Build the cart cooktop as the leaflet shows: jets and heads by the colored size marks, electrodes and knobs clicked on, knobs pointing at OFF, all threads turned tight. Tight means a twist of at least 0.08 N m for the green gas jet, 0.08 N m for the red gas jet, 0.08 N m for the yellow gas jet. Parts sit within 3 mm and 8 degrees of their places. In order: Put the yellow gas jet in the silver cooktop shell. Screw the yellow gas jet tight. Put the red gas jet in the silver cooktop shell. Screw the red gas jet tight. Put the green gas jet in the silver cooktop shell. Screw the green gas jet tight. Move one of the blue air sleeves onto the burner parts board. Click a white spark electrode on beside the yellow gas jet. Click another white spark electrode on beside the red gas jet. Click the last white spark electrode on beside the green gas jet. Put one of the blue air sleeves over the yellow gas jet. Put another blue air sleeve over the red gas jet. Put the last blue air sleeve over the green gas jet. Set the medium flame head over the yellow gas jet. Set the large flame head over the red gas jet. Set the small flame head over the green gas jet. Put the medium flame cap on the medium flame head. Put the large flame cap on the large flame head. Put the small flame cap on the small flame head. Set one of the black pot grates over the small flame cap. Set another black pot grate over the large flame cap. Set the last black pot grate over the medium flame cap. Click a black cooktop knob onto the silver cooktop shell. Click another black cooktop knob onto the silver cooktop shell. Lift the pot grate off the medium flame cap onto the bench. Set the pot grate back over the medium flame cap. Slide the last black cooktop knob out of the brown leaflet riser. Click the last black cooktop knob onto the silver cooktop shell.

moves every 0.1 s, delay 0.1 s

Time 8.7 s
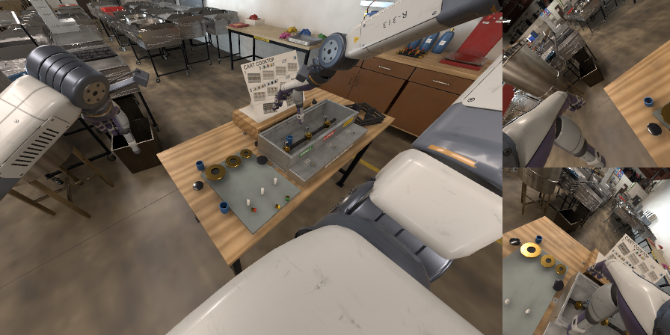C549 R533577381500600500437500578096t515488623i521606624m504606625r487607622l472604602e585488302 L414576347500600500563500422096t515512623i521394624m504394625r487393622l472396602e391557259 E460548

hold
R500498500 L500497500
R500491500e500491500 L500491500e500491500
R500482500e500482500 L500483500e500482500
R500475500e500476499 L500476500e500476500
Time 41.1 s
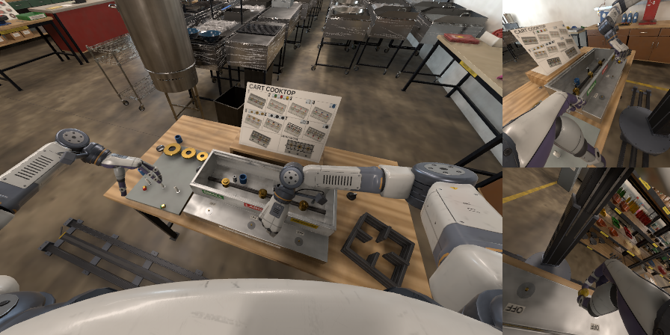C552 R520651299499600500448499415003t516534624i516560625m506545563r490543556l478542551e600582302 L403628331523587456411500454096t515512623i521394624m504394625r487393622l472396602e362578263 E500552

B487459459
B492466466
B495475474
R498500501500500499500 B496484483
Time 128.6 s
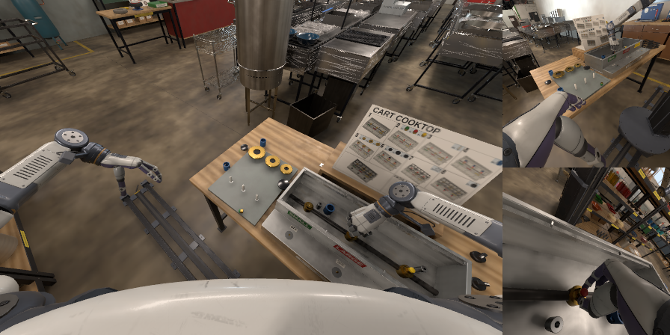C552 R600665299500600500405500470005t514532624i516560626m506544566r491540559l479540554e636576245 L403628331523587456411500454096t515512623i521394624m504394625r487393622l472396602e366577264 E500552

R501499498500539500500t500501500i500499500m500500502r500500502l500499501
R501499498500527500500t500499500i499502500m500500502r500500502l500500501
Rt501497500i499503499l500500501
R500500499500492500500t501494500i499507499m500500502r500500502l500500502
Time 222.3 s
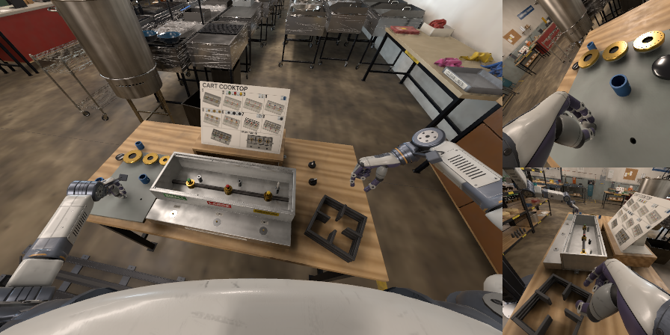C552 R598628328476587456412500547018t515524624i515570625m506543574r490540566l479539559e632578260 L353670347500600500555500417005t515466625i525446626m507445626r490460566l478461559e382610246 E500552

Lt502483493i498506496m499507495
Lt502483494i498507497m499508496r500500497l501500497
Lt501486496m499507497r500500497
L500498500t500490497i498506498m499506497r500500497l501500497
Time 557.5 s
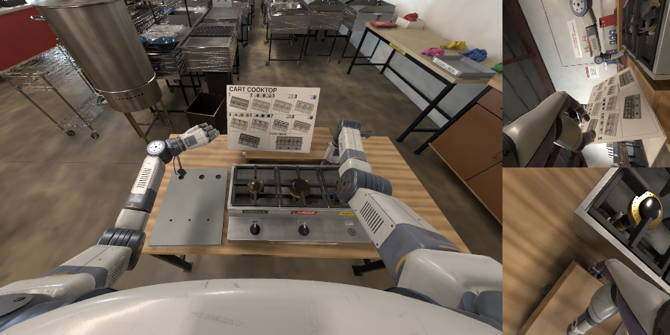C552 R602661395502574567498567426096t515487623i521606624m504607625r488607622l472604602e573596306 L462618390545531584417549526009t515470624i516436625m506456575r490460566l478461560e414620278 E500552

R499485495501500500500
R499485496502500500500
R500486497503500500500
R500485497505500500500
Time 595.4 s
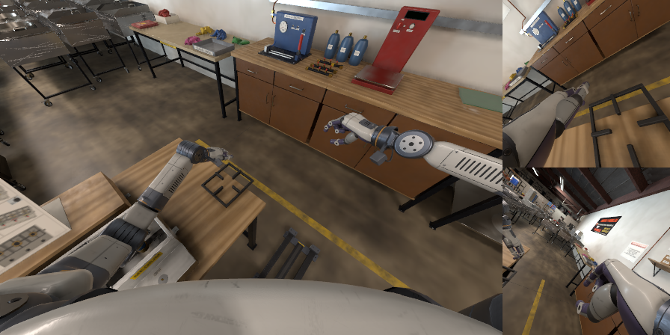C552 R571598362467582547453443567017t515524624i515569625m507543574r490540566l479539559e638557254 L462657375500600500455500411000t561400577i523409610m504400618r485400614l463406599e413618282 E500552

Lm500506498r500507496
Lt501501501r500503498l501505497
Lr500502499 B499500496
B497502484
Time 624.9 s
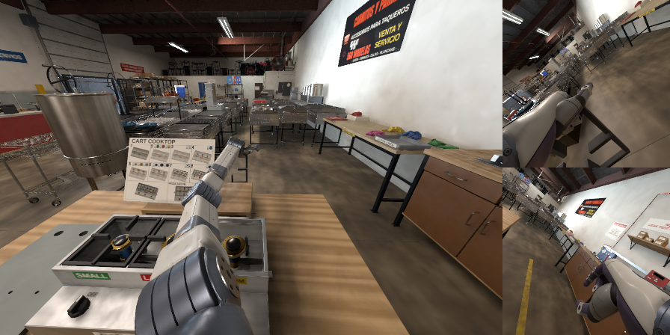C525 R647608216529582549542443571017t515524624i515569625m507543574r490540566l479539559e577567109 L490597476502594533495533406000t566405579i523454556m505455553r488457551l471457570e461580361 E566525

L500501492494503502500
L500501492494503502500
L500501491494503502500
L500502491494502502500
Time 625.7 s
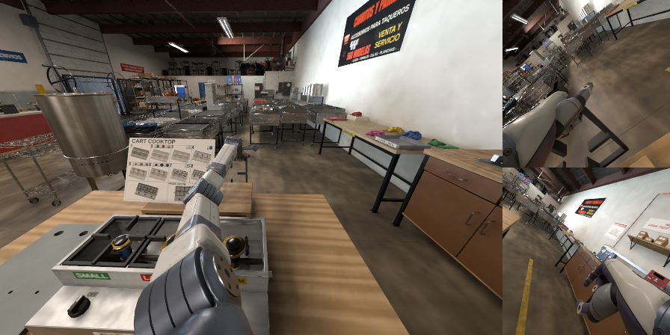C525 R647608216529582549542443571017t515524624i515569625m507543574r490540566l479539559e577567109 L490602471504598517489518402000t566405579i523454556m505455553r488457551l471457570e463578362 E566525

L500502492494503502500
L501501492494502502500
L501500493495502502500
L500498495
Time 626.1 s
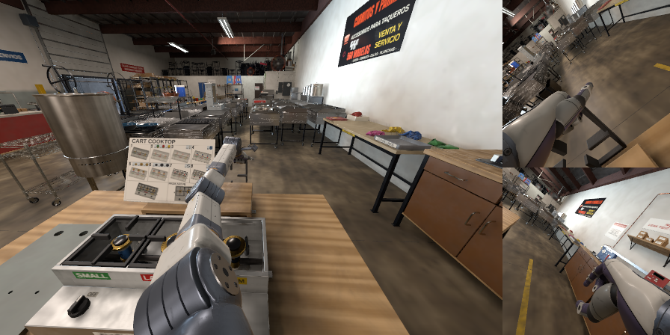C525 R647608216529582549542443571017t515524624i515569625m507543574r490540566l479539559e577567109 L490604468505600508485509402000t566405579i523454556m505455553r488457551l471457570e464577362 E566525

hold
hold
hold
L500495497
hold
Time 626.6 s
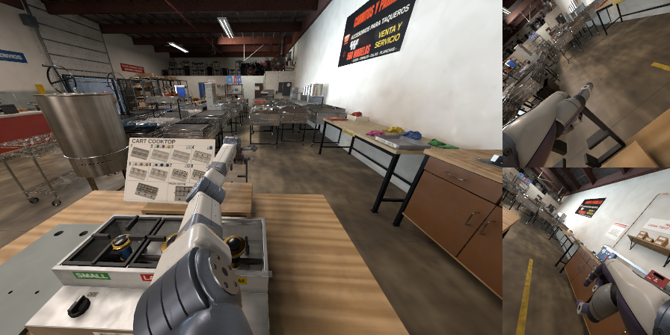C525 R647608216529582549542443571017t515524624i515569625m507543574r490540566l479539559e577567109 L490605468505600507484508402000t566405579i523454556m505455553r488457551l471457570e465577362 E566525

L499497495
L499498493
L499499491
L500498491
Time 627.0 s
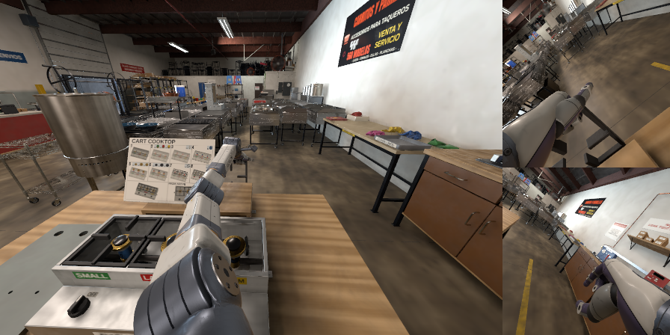C525 R647608216529582549542443571017t515524624i515569625m507543574r490540566l479539559e577567109 L490605467505600507484508402000t566405579i523454556m505455553r488457551l471457570e463578362 E566525

L500499491
L500499492
L499498494
hold
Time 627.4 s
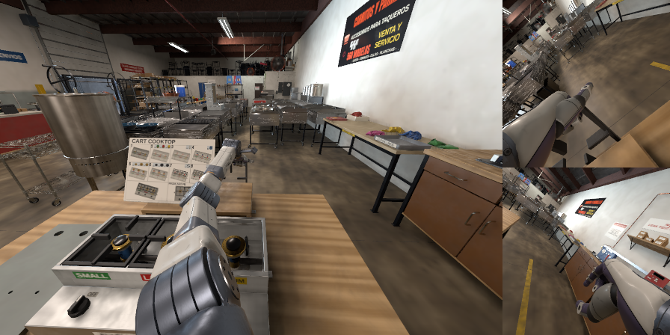C525 R647608216529582549542443571017t515524624i515569625m507543574r490540566l479539559e577567109 L490607464505600507484508402000t566405579i523454556m505455553r488457551l471457570e460581360 E566525

L500495497
hold
hold
hold
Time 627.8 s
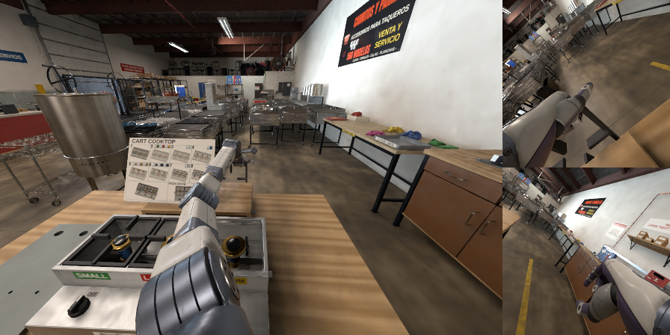C525 R647608216529582549542443571017t515524624i515569625m507543574r490540566l479539559e577567109 L490607464505600507484508402000t566405579i523454556m505455553r488457551l471457570e459581360 E566525

L500497498
L500498498
L500498498
L499498497
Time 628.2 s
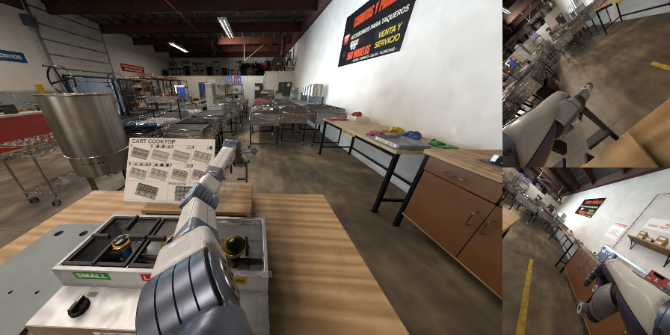C525 R647608216529582549542443571017t515524624i515569625m507543574r490540566l479539559e577567109 L490608464505600507484508402000t566405579i523454556m505455553r488457551l471457570e460582360 E566525

L499498497
hold
L500498498
L500499498
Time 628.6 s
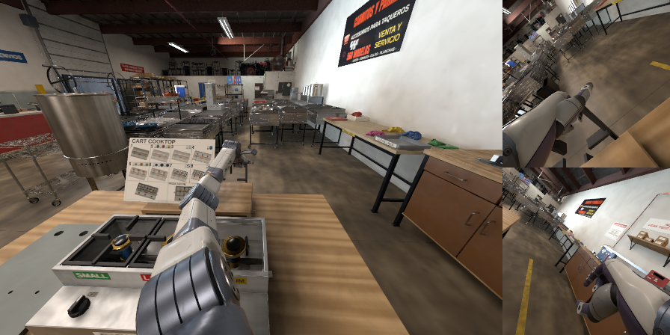C525 R647608216529582549542443570017t515524624i515569625m507543574r490540566l479539559e577567109 L490608464505600507484508402000t566405579i523454556m505455553r488457551l471457570e459582360 E566525

L500496499
hold
hold
hold
hold
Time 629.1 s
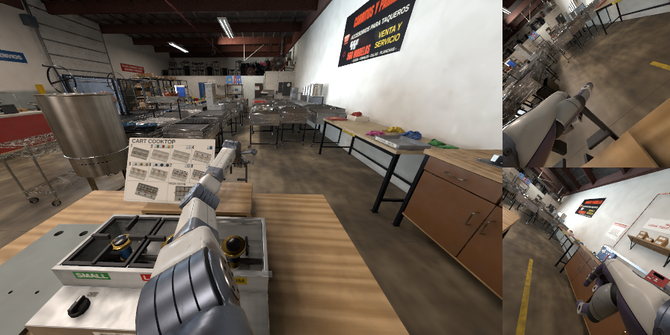C525 R647608216529582549542443571017t515524624i515569625m507543574r490540566l479539559e577567109 L490608464505600507484508402000t566405579i523454556m505455553r488457551l471457570e460582360 E566525

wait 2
L500497499
L500498501501500502500
L500499502
L500499503502499502500
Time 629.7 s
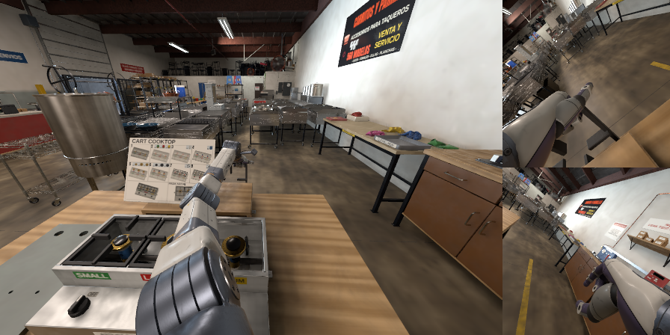C525 R647608216529582549542443570017t515524624i515569625m507543574r490540566l479539559e577567110 L490608465505600508484509402000t566405579i523454556m505455553r488457551l471457570e460582360 E566525

L500499504502499502500
L500500504502500502500
L500500504503500502500
L500500504503500502500
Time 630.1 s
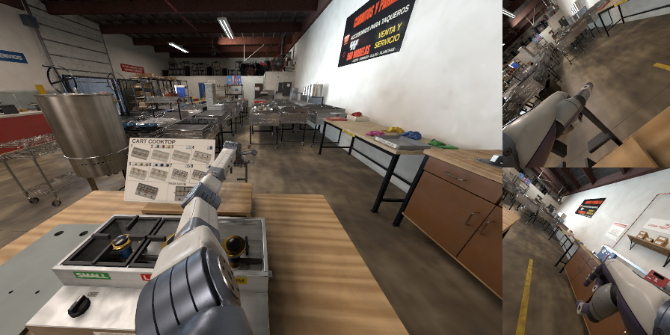C525 R647608216529582549542443570017t515524624i515569625m507543574r490540566l479539559e577567110 L490609467505599511484511402000t566405579i523454556m505455553r488457551l471457570e461582361 E566525

L500500505503500502500
L500500505503500502500
L500500505503500502500
L500501505503500502500
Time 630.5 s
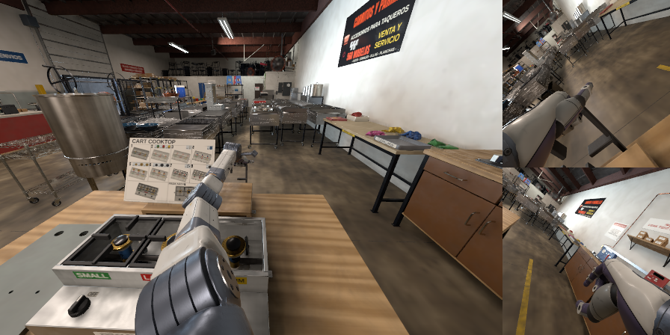C525 R647608216529582549542443570017t515524624i515569625m507543574r490540566l479539559e577567110 L490609469505599514485515402000t566405579i523454556m505455553r488457551l471457570e462582361 E566525

L500501505503500501500r499499497
L500501505503501501500
L500501505503501502500l500500498
L500501505503500502500
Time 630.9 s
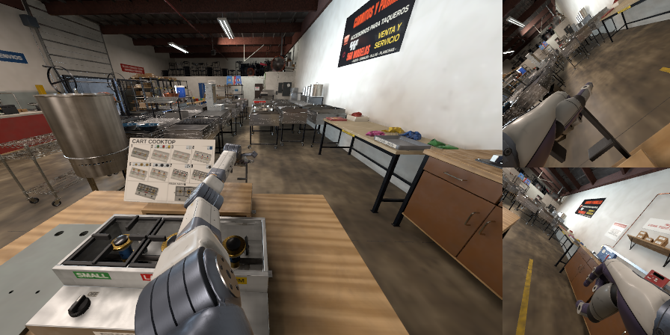C525 R647608216529582549542443570017t515524624i515569625m507543574r490540566l479539559e577567110 L490610472506598518484519403000t566405579i523454556m505455553r487457550l471458569e463582361 E566525

L500501505504500502500l500500498
L500501505504500502500
L500502506504500502500
L500502506503500501500l500500498
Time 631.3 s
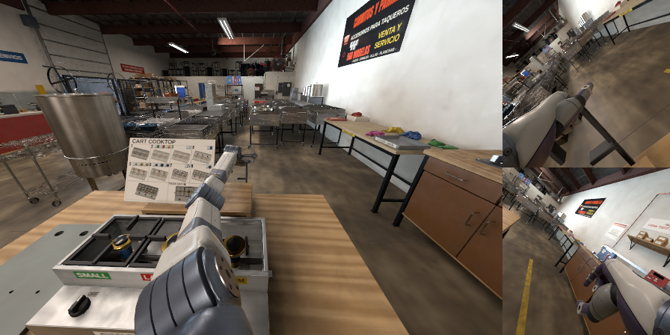C525 R647608216529582549542443570017t515524624i515569625m507543574r490540566l479539559e577567110 L490610474505598521484522404000t566405579i523454556m505455553r487457550l471458569e464582362 E566525

L500501505503500501500
hold
Lr500499498l500500498
hold
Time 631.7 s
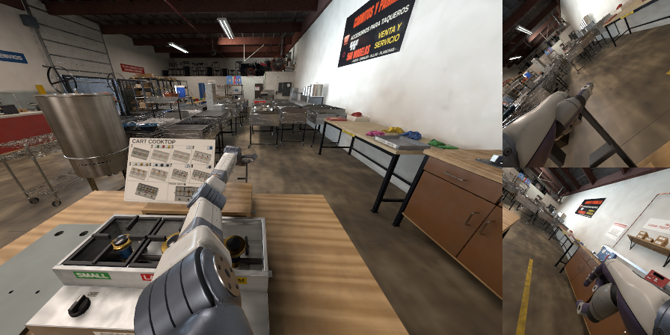C525 R647608216529582549542443570017t515524624i515569625m507543574r490540566l479539559e577567110 L490610476506597524484525404000t566405579i523455555m505455553r487458549l472459567e465582362 E566525

hold
L499500501502500502500l500500498
L499501503503500501500
L499501505505500501500
L499501506505500501500l500500498
L499501506505500501500r500498498
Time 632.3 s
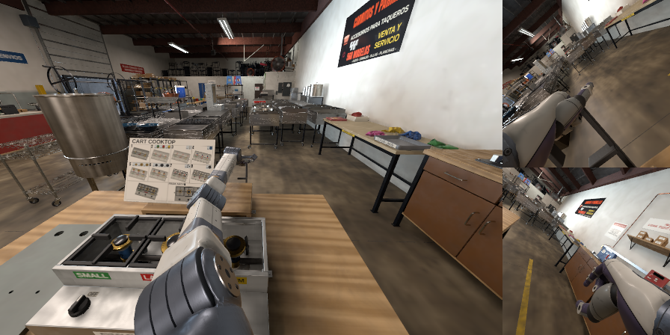C525 R647608216529582549542443570017t515524624i515569625m507543574r490540566l479539559e577567110 L490611477506596527484528405000t567406579i523455555m505455552r487458549l472459567e465583362 E566525

L500501506505501500500l500500498
L500501506506501500500
L500501506506500500500r500499498l500500498
L500501505506500501500
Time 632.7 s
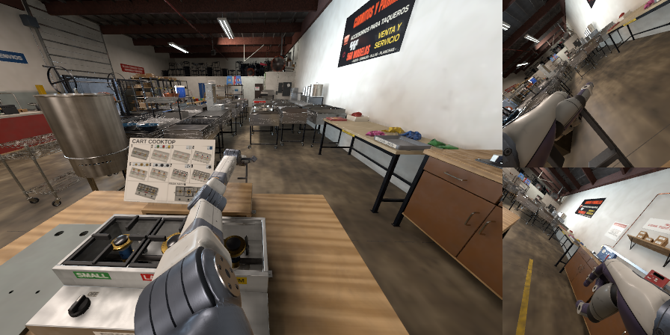C525 R647608216529582549542443570017t515524624i515569625m507543574r490540566l479539559e577567110 L490611479507595532484532407000t567406579i523455555m505456552r487457549l472460566e465584361 E566525

L500501506506500501500
L500501506506500500500r500498498l500500498
L500501506506500500500
L500500505506500500500
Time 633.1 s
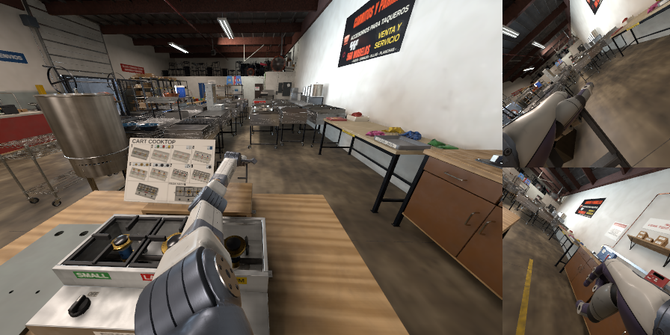C525 R647608216529582549542443570017t515524624i515569625m507543574r490540566l479539559e577567110 L491612482507592539484539409000t567406579i523455555m505456552r488458549l472460565e466585361 E566525

L500500505506500501500l500500498
L500501506506500501500
L500501506506500501500
L500500506506500500500l500500498
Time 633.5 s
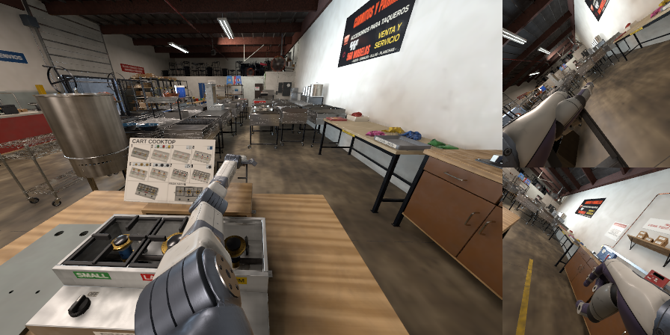C525 R647608216529582549542443570017t515524624i515569625m507543574r490540566l479539559e577567110 L491612484507589545484546412000t567406579i523456555m505456551r488458549l472461563e466587361 E566525

L500500505506500500500
L500501505507500501500
L500501506507500501500r500498498l500500498
L500501506506500500500
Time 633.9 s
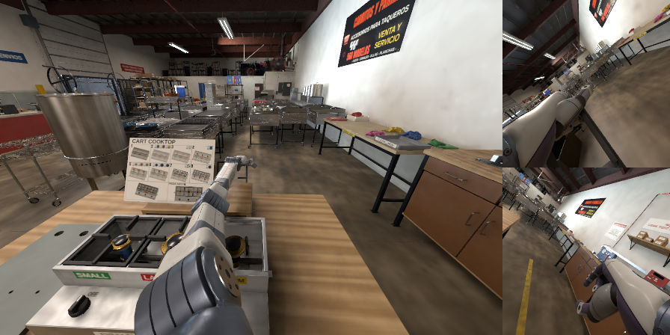C525 R647608216529582549542443570017t515524624i515569625m507543574r490540566l479539559e577567110 L491612486508585552484552416000t567406579i523456555m505456551r488458548l472461562e467588361 E566525

L500501506505500500500
L500501505506500501500l500500498
L500501505506500501500
L500502505506500501500
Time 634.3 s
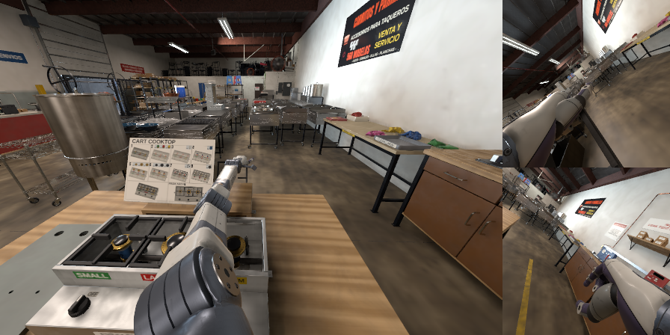C525 R647608216529582549542443570017t515524624i515569625m507543574r490540566l479539559e577567110 L491613488509582556485557419000t567406579i523456555m505456551r488458548l472461560e469588361 E566525

L500502506505500501500l500500498
L500502505504500501500
hold
Ll500500498
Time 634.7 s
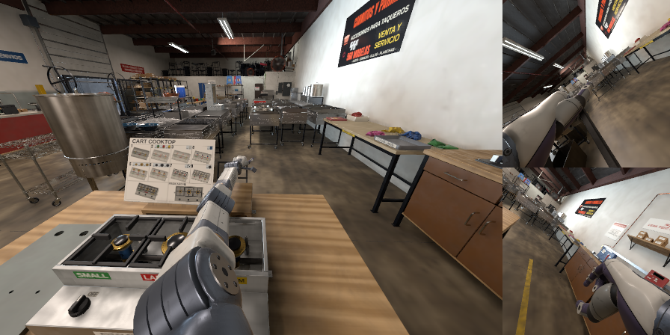C525 R647608216529582549542443570017t515524624i515569625m507543574r490540566l479539559e577567110 L491613491509578562484562423000t566405579i523456556m505456551r488458548l472462558e472586362 E566525

hold
hold
Ll500500498
L500501499499499502500
L500501498496499502500
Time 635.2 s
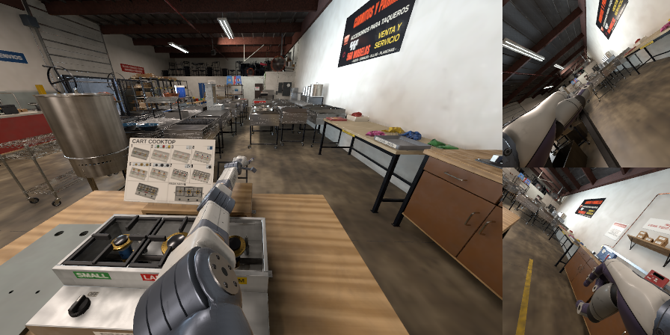C525 R647608216529582549542443570017t515524624i515569625m507543574r490540566l479539559e577567110 L491613491509578562484562423000t566405579i523455556m505456551r488458548l472462556e472586362 E566525

L500502497495500502500l500500498
L500502497495500502500
L500503496494499502500
L500504496494499502500
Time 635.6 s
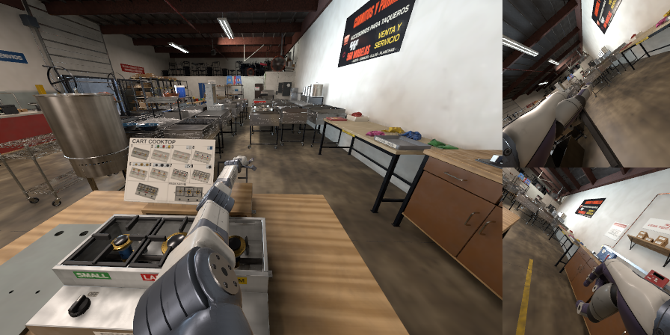C525 R647608216529582549542443570017t515524624i515569625m507543574r490540566l479539559e577567110 L491614489508583555483556419000t566405579i523455556m505456551r488458549l472463555e472585362 E566525

L500504496494499502500
L499502496494499502500
L499501495494500502500
L499502495495500502500
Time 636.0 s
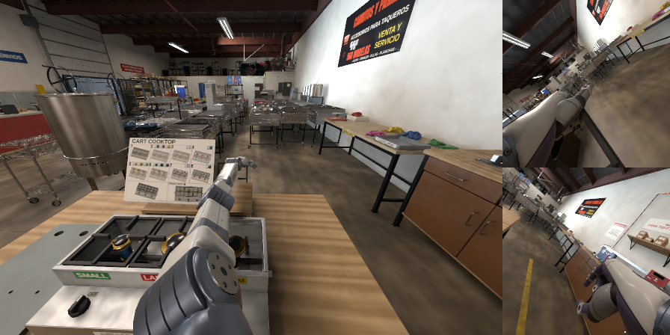C525 R647608216529582549542443570017t515524624i515569625m507543574r490540566l479539559e577567110 L491615487507588547484548414000t566405579i523455556m505456551r488458549l472463555e472584362 E566525

L500502496495500502500
L500502496495499502500
L500501496496499501500
L500502496496500501500
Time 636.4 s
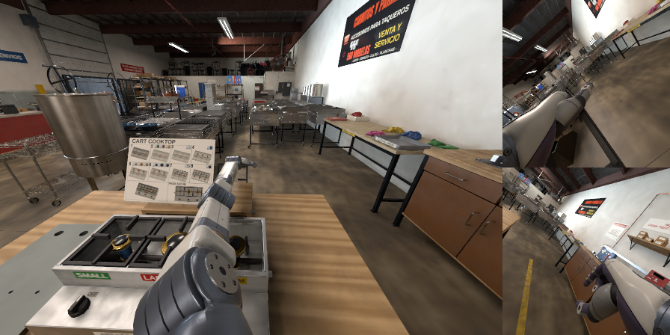C525 R647608216529582549542443570017t515524624i515569625m507543574r490540566l479539559e577567109 L491617485507591541484541410000t566405579i523456556m505456552r488458549l472463555e473583362 E566525

L500502496497500502500
L500502496497500502500
L499504497497500502500
L499504497497500501500
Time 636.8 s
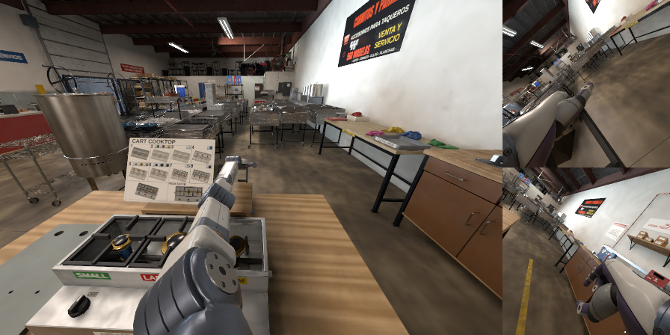C525 R647608216529582549542443570017t515524624i515569625m507543574r490540566l479539559e577567110 L491619484507593537483538409000t566405579i523456556m505456552r488458549l472463555e473583363 E566525

hold
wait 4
L500500499500500502500
L500502498499500502500
L500504498
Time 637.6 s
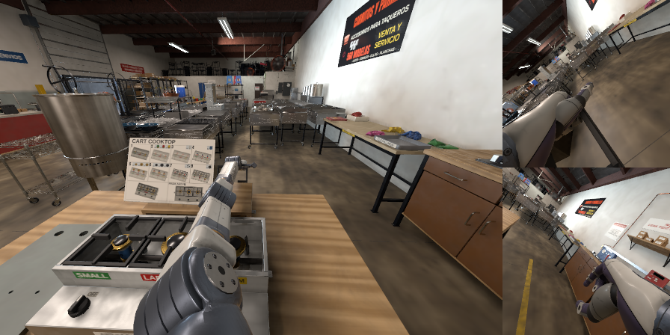C525 R647608216529582549542443570017t515524624i515569625m507543574r490540566l479539559e577567110 L491620483507594535483535408000t566405579i523456556m505456552r488458549l472463555e473582363 E566525

L500505498499500501500
L500505498499500502500
L499504498499500502500l500500498
L499504498
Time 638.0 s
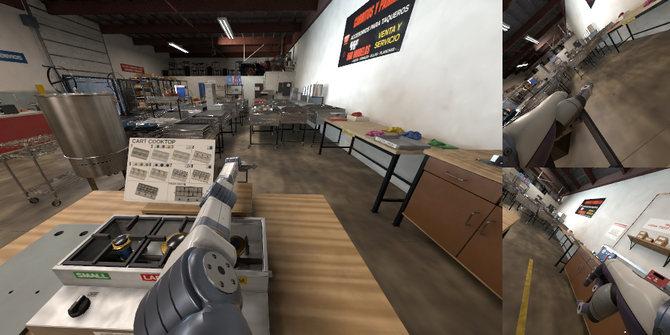C525 R647608216529582549542443570017t515524624i515569625m507543574r490540566l479539559e577567110 L491623482507594532483533407000t566405579i523456556m505456551r488458549l472463555e474582363 E566525

L499504498499500502500
L500505498
L500505498
L500505498500500502500
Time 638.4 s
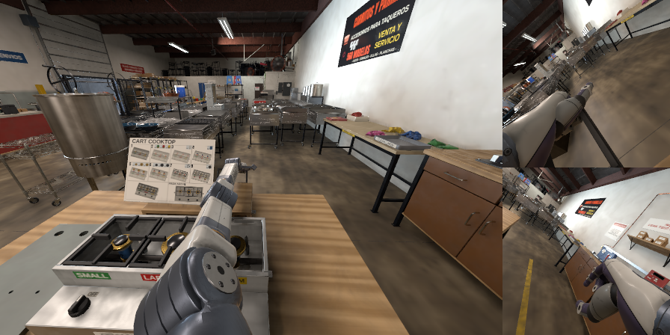C525 R647608216529582549542443570017t515524624i515569625m507543574r490540566l479539559e577567110 L491625482507595530483531407000t566405579i523455556m505456551r488458548l472463554e475582363 E566525

L499505499499500502500
L499505498
L500504498499500502500
L499504497499500502500
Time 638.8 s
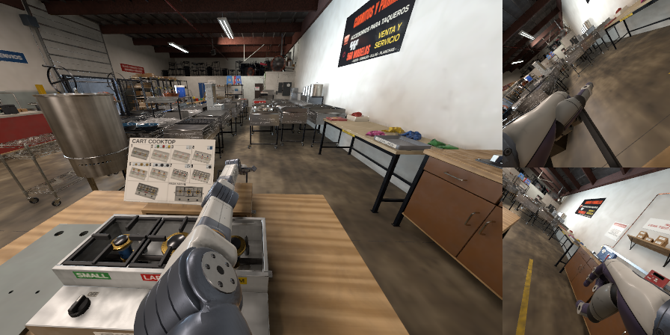C525 R647608216529582549542443570017t515524624i515569625m507543574r490540566l479539559e577567110 L491627481507596528483529406000t566405579i523455556m505456551r488458548l472463554e475582363 E566525

L500503498
L499504497499500502500
L500504497
L499504497499500502500
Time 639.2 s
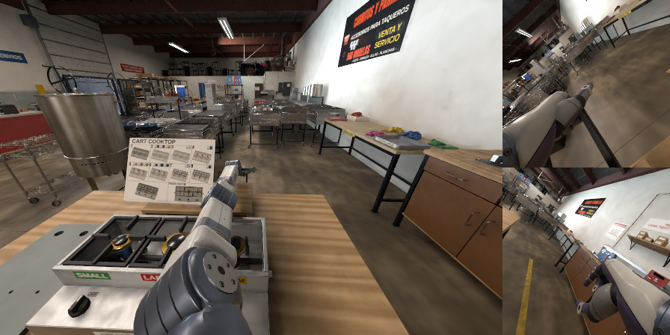C525 R647608216529582549542443570017t515524624i515569625m507543574r490540566l479539559e577567110 L491629480507596526483527405000t566405579i523455556m505456551r488458548l472463554e475583363 E566525

L499504497
L500503498499500502500
L500504498
L500504498499500502500
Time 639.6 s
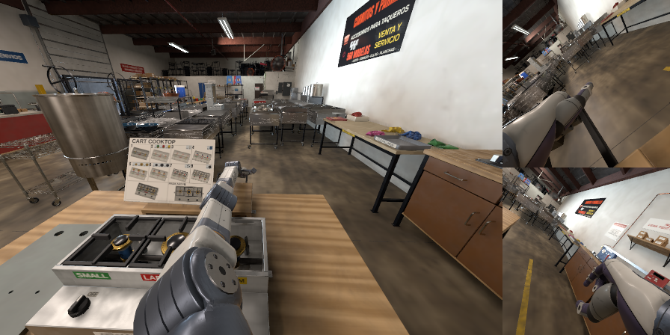C525 R647608216529582549542443570017t515524624i515569625m507543574r490540566l479539559e577567110 L490631478507597523483524405000t566405579i523455556m505456551r488458548l472463554e475584363 E566525

L500504497l500500498
L500503497499499502500
L499503496499499502500
L500502496498500502500
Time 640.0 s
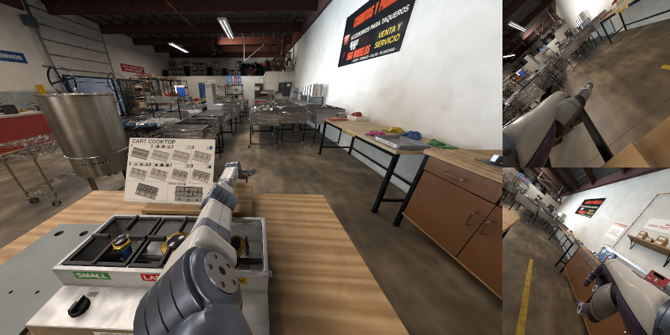C525 R647608216529582549542443570017t515524624i515569625m507543574r490540566l479539559e577567110 L490634477507598520483521404000t566405579i523455556m505456551r488458548l472464554e475584362 E566525

L500502496498500502500
L500501496498500502500
L499501495498500502500
L499500495498500502500
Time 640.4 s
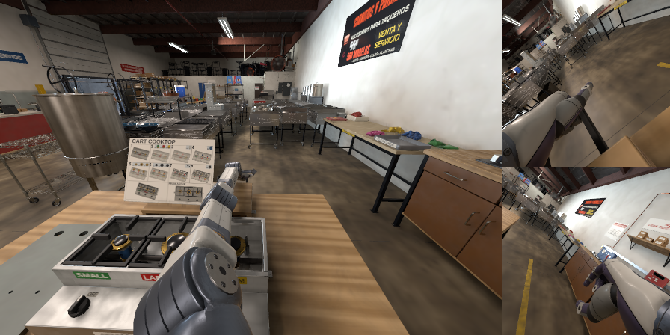C525 R647608216529582549542443570017t515524624i515569625m507543574r490540566l479539559e577567110 L490635475507598517483517403000t566405579i523455556m505456551r488458548l472464553e474585362 E566525

L499501496497500502500
L500501496497500502500
L500501495497500502500
L499501495498500502500
